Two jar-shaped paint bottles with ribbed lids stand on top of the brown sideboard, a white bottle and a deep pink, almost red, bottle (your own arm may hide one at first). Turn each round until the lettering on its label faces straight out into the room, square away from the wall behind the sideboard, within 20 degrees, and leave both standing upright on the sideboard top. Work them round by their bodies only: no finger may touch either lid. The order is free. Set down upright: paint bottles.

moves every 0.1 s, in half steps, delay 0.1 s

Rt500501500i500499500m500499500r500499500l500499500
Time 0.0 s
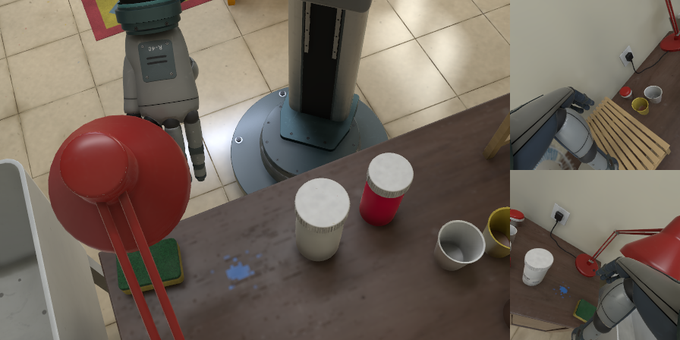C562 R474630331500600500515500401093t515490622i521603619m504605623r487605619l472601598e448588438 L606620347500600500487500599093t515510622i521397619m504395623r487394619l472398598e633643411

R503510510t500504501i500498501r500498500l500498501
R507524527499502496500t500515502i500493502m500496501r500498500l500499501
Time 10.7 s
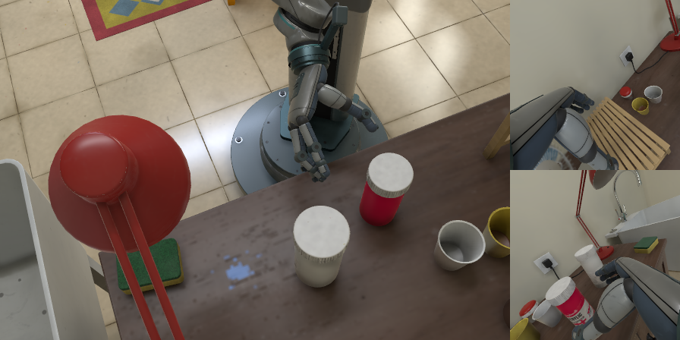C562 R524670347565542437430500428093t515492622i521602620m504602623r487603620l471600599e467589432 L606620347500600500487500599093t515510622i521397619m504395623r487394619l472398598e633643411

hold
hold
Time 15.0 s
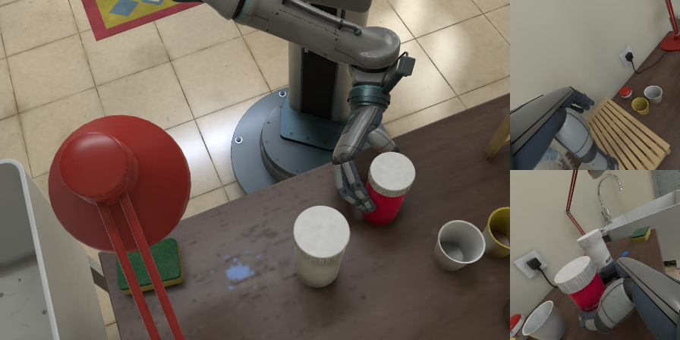C562 R538680333547542423415500448049t516513622i521576623m504578623r487576620l472575607e462628404 L606620347500600500487500599093t515510622i521397619m504395623r487394619l472398598e633643411

R497490497500480500500t500520496i500486499m501492499
R497494497500474500500t500517497i500488499m501493499r500498500
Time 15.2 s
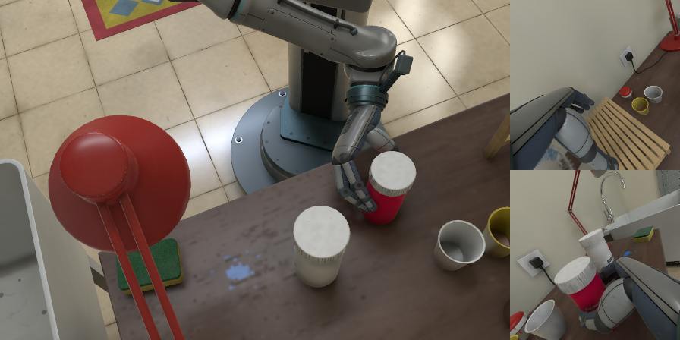C562 R538679333550542425417500444049t515513623i521576623m504577623r487576620l472571607e460627404 L606620347500600500487500599093t515510622i521397619m504395623r487394619l472398598e633643411

R495496497500470500500t500514497i500490499m500494499r500499500
R496498499500466500500t500510498i500492499m500495499
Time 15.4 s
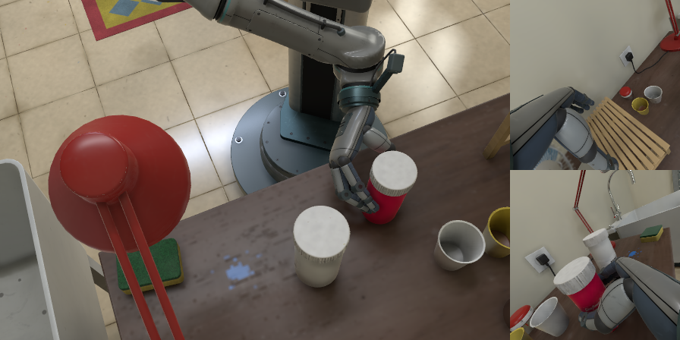C562 R538679333557542430423500437049t515512623i521576623m504577623r488577619l472570607e455628405 L606620347500600500487500599093t515510622i521397619m504395623r487394619l472398598e633643411

R496498499500466500500t500508498i500494499m500496499r500499500
R495498497500466500500t500506498
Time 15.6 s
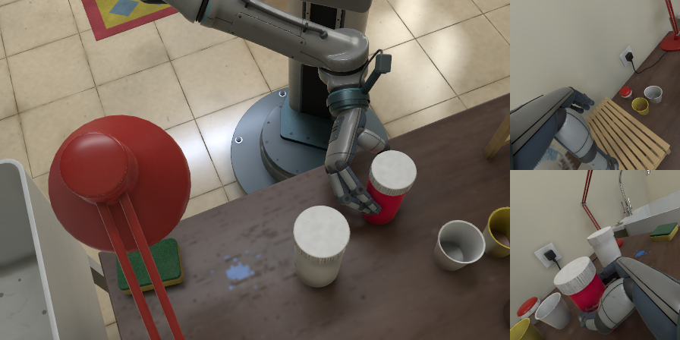C562 R538679333566543438431500427050t515512623i521576623m504577623r487577620l472570607e448630406 L606620347500600500487500599093t515510622i521397619m504395623r487394619l472398598e633643411

R497500497500466500500t500504499i500495500r500499500e444526516
R497500497500466500500t500506499i500493500
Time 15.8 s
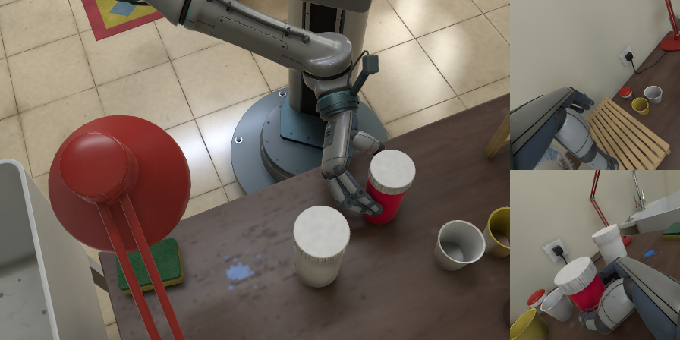C562 R538678333571542444438500421050t515512623i521577623m504578623r487577620l472570607e442632407 L606620347500600500487500599093t515510622i521397619m504395623r487394619l472398598e633643411

R497500497500466500500t500512498i500491499m500494499
R497500497500470500500t500511498
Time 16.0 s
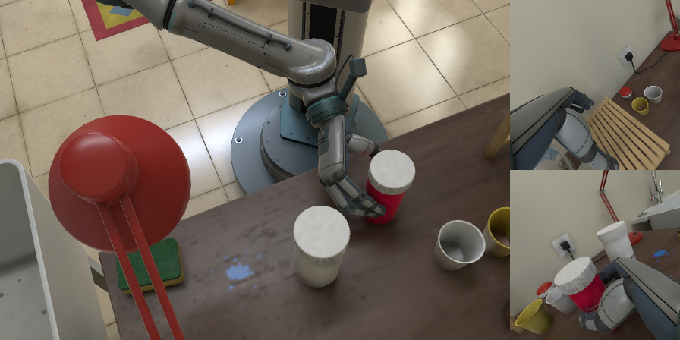C562 R538679333579542456452500412051t515512623i521577623m504578623r487577620l472570607e437635409 L606620347500600500487500599093t515510622i521397619m504395623r487394619l472398598e633643411

R497504497500474500500t501508498i500493499m500495499
R497506497500478500500t501507499i500495500
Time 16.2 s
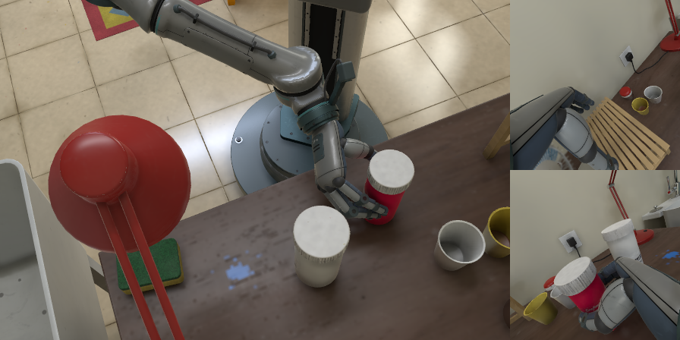C562 R538679333583542464460500408050t514512623i521576623m504578623r487577620l472570607e434636410 L606620347500600500487500599093t515510622i521397619m504395623r487394619l472398598e633643411

R498510499500486500500t501509498i500493499
R500508500500494500500t501511498
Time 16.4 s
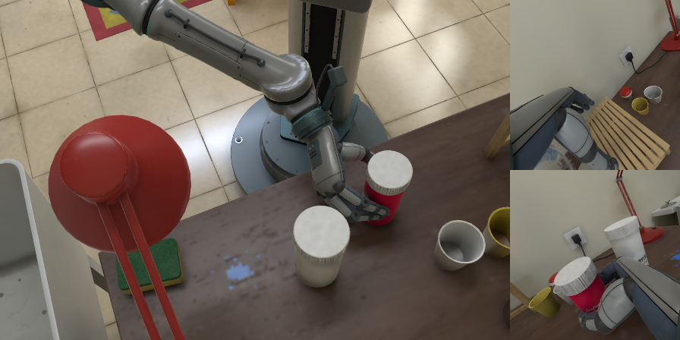C562 R538679333587542473470500404050t515512623i521576623m504578623r487577620l472570607e432638411 L606620347500600500487500599093t515510622i521397619m504395623r487394619l472398598e633643411

R500506500t500510498
Rt499511498i499492500
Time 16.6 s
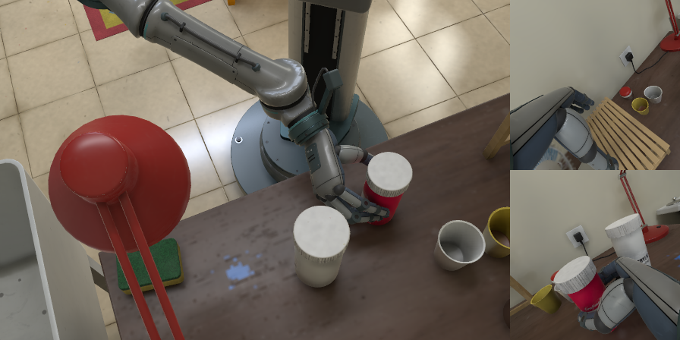C562 R538680333587542475473500404050t516512623i522576623m504577623r487577620l472570607e431638411 L606620347500600500487500599093t515510622i521397619m504395623r487394619l472398598e633643411

Rt498513497i499491499m500494499
Rt498514497i499490499r500498500
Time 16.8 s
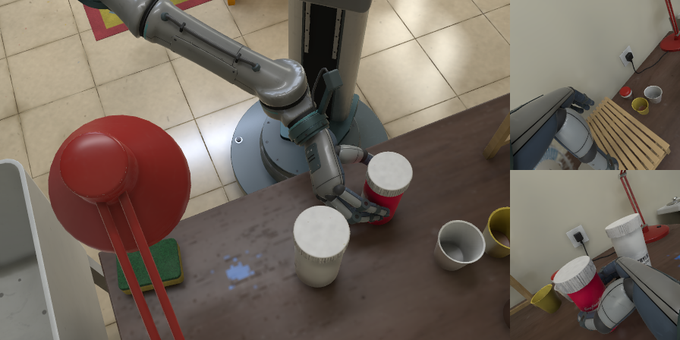C562 R538680333587542475473500404050t517512623i522576623m504577623r487577620l472570607e431639411 L606620348500600500487500599093t515510622i521397619m504395623r487394619l472398598e633643411

Rt499507499i500495500m500497500r500499500
Rt500499500i501500500m500501500r500501500
Rt500497500i500502500m500502500r500503500l500502500
Rt500496500i500504500m500504500r500505500l500505500
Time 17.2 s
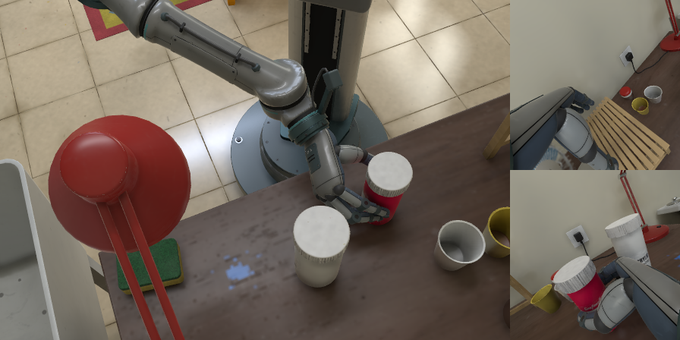C562 R538680333587542475473500404052t517511623i522577623m504578623r487577620l472570607e431639411 L606620348500600500487500599093t515510622i521397619m504395623r487394619l472398598e633643411

Rt499491499i499512500m500511500r500512500l500516498
Rt499481499i500522497m500522500r500522500l499525494
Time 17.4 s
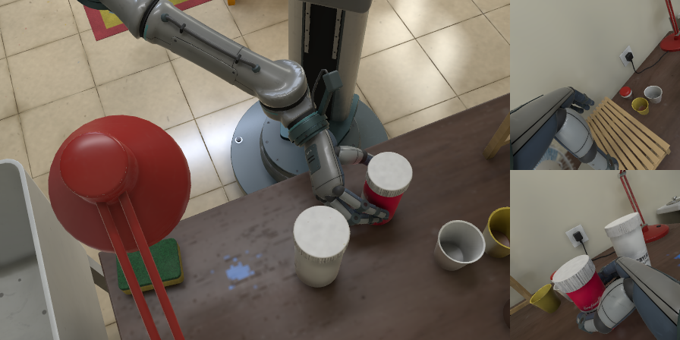C562 R538681333587542475473500404057t517509623i522580623m504580623r487580620l472573607e431639411 L606620347500600500487500599093t515510622i521397619m504395623r487394619l472398598e633643411

Rt499482499i500522496m500523500r500523500l499526491
Rt499488499m500516499l500517493
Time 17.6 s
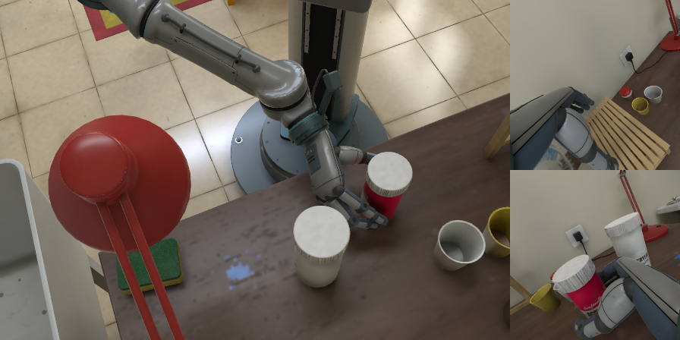C562 R538681333587542475473500404082t516497622i522594622m504594624r487594620l472590604e432639411 L606620347500600500487500599093t515510622i521397619m504395623r487394619l472398598e633643411

hold
Rt499499500
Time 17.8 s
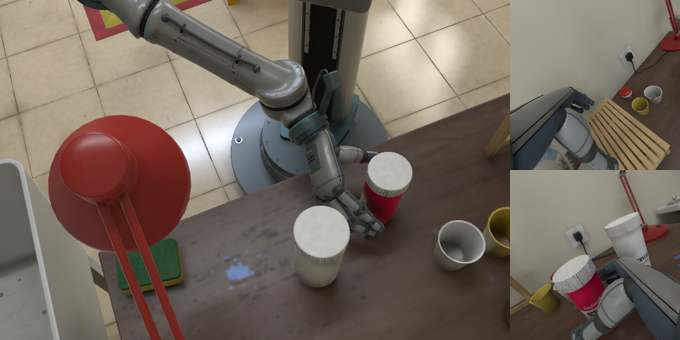C562 R538681333587542475473500404093t516490622i522603619m504604623r487605620l472601599e432639411 L606620347500600500487500599093t515510622i521397619m504395623r487394619l472398598e633643411

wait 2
R500498500
hold
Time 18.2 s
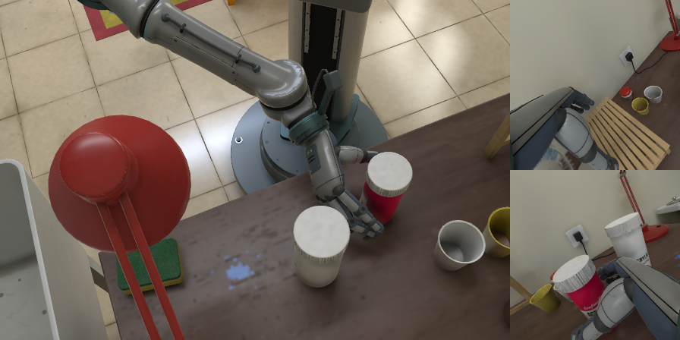C562 R538681333587542475473500404093t515489622i522604619m504605623r487605620l472602598e432639411 L606620347500600500487500599093t515510622i521397619m504395623r487394619l472398598e633643411

R500498500
R500498500
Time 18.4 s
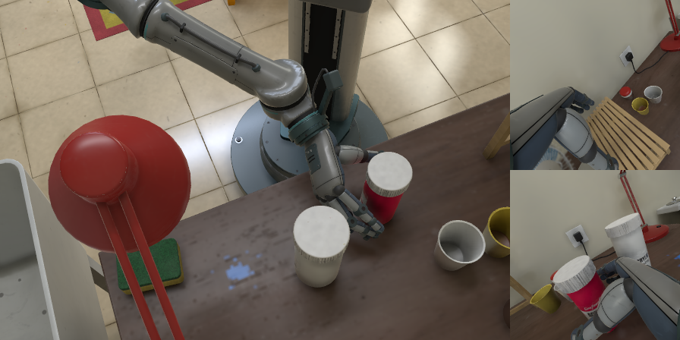C562 R538680333587542475473500404093t515489622i522604619m504605623r487605620l472602598e432639411 L606620347500600500487500599093t515510622i521397619m504395623r487394619l472398598e633643411

R488492503
R469484509
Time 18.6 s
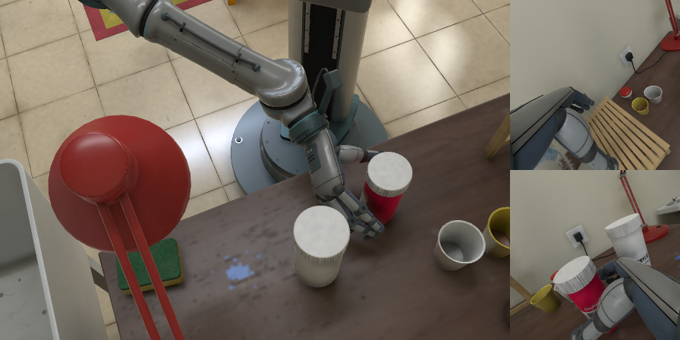C562 R538680333587542475473500404093t515489622i522604619m504605623r487605620l472602598e432638411 L606620347500600500487500599093t515510622i521397619m504395623r487394619l472398598e633643411

R446474515
R427464522
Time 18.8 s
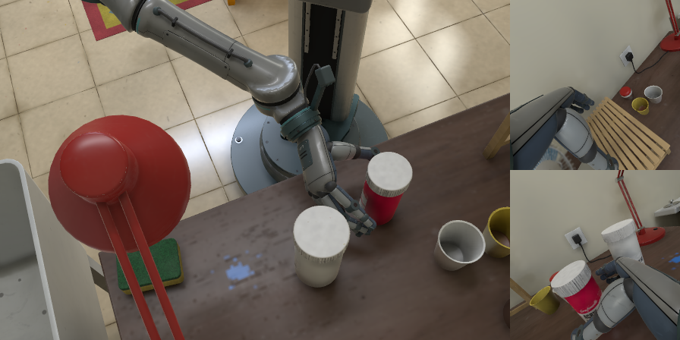C562 R534678334587542475473500404093t515489622i522604619m504605623r487605620l472602598e429637413 L606620347500600500487500599093t515510622i521397619m504395623r487394619l472398598e633643411

R421454528
R421442536
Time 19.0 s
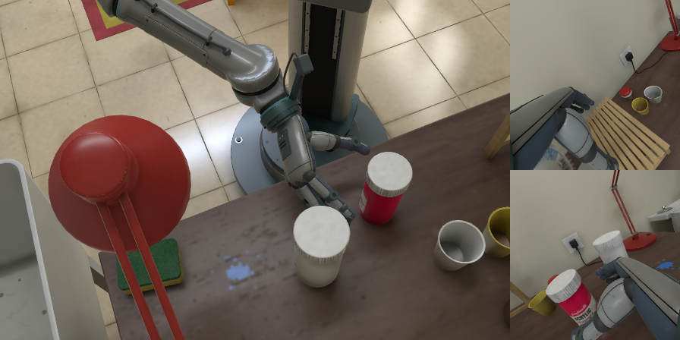C562 R525674336587542475473500404093t515489622i522604619m504605623r487605620l472602598e423634418 L606620347500600500487500599093t515510622i521397619m504395623r487394619l472398598e633643411

R430434546e449448578
R440428552
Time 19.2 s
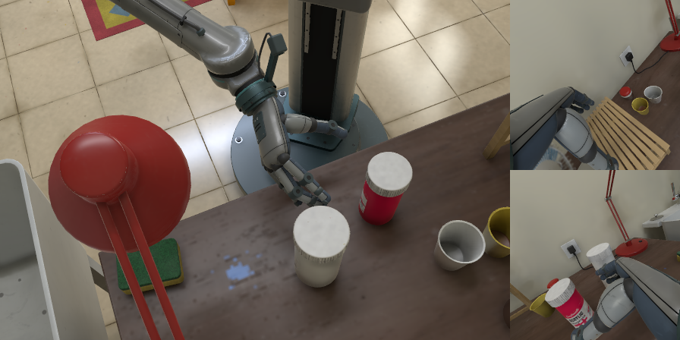C562 R517667341587542475472500404093t515489622i522604619m504605623r487605620l472602598e417628426 L606620347500600500487500599093t515510622i521397619m504395623r487394619l472398598e633643411

R446428552
R451432549
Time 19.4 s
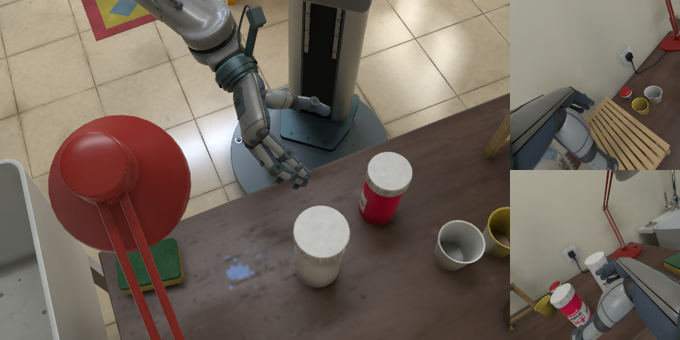C562 R510659346587542475473500404093t515489622i522604619m504605623r487605620l472602598e412622434 L606620347500600500487500599093t515510622i521397619m504395623r487394619l472398598e633643411

R462444542
R471456531
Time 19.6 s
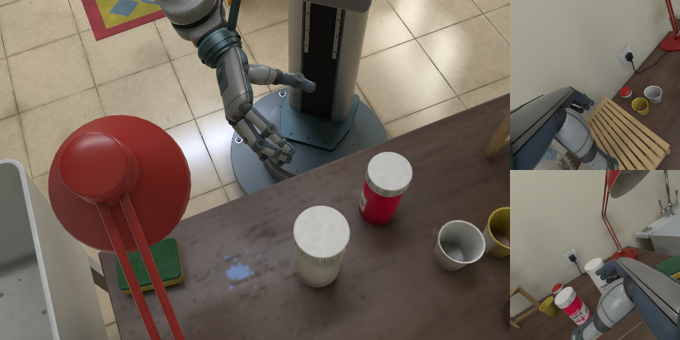C562 R505652352587542475473500404093t515489622i522604619m504605623r487605620l472602598e410616444 L606620348500600500487500599093t515510622i521397619m504395623r487394619l472398598e633643411

R483474519
hold
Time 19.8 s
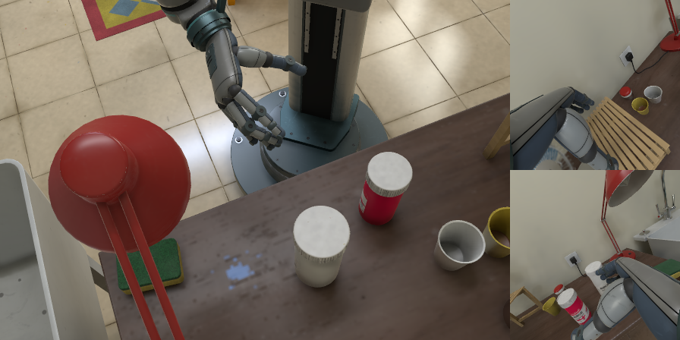C562 R502648355587542475473500404093t515489622i522604619m504605623r487605620l472602598e410611451 L606620348500600500487500599093t515510622i521397619m504395623r487394619l472398598e633643411

hold
hold
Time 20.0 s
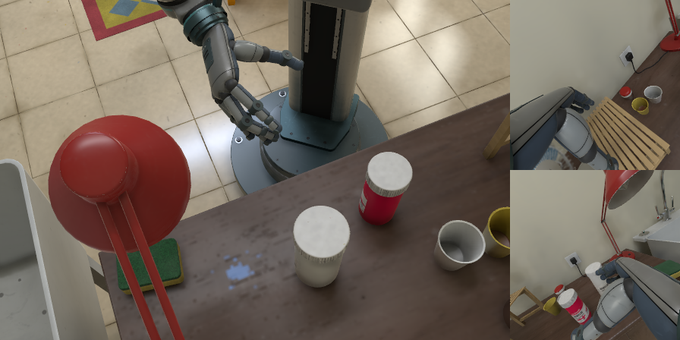C562 R502647355587542475473500404093t515489622i522604619m504605623r487605620l472602598e410610453 L606620348500600500487500599093t515510622i521397619m504395623r487394619l472398598e633643411

hold
hold
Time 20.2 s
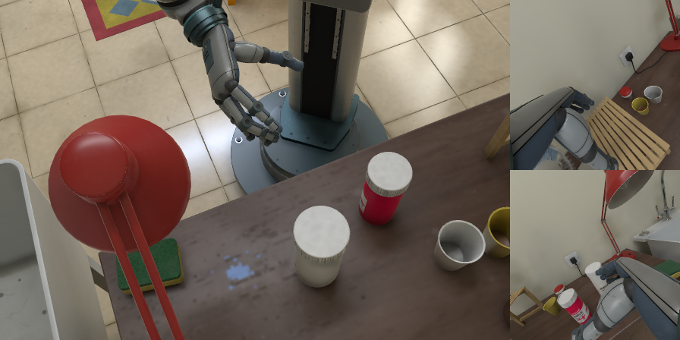C562 R502647355587542475473500404093t515489622i522604619m504605623r487605620l472602598e410610453 L606620347500600500487500599093t515510622i521397619m504395623r487394619l472398598e633643411

hold
hold
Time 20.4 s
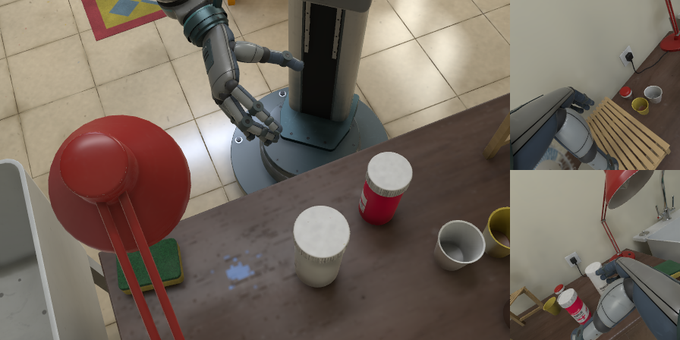C562 R502647355587542475473500404093t515489622i522604619m504605623r487605620l472602598e410610453 L606620348500600500487500599093t515510622i521397619m504395623r487394619l472398598e633643411

hold
hold
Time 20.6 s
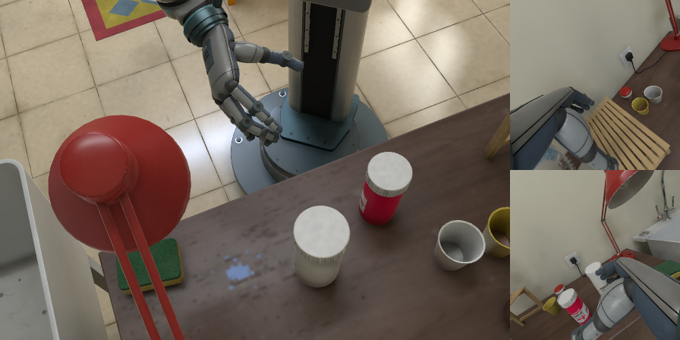C562 R502647355587542475473500404093t515489622i522604619m504605623r487605620l472602598e410610453 L606620347500600500487500599093t515510622i521397619m504395623r487394619l472398598e633643411

hold
hold
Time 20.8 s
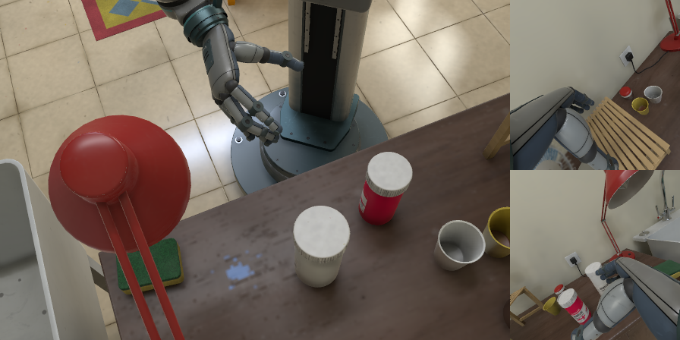C562 R502647355587542475473500404093t515489622i522604619m504605623r487605620l472602598e410610453 L606620347500600500487500599093t515510622i521397619m504395623r487394619l472398598e633643411

done
